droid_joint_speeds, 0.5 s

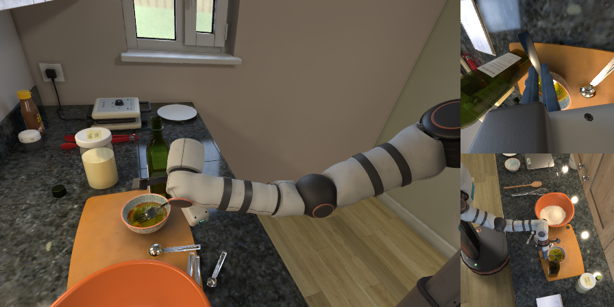R joints 47 6 54 -23 -92 147, 556 -364 84, 10 -46 -88, -42 78 -46, 8. Torso joints 870. Camera 552 118 532, -22 -82 -54, -98 19 11

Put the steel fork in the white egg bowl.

[0.00, 0.00, -0.01, 0.00, 0.01, 0.00, 0.71, 0.000]
